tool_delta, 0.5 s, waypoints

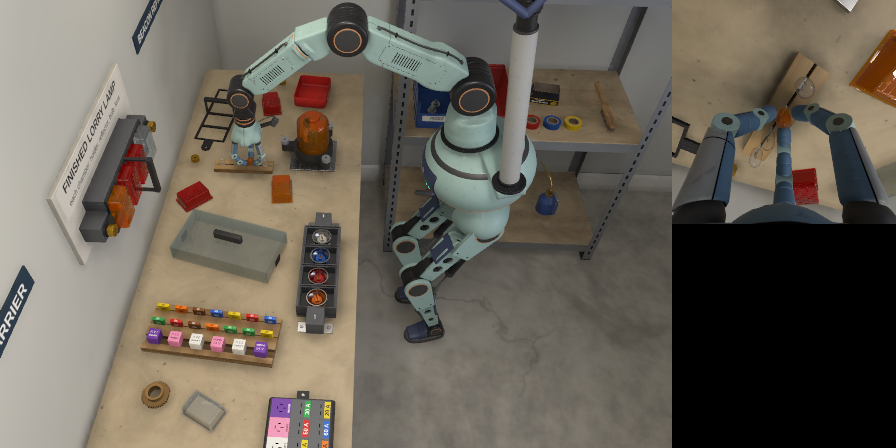R -259 1284 1372, -1 100 1, -5 1 -100, 21, tips 0 -19 147, 16 9 147, -16 9 147. Base. Camera 1323, 0 76 65, 100 0 0

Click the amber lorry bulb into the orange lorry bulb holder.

R500500500500500500479t500513495i485491493m516491493 B500500500
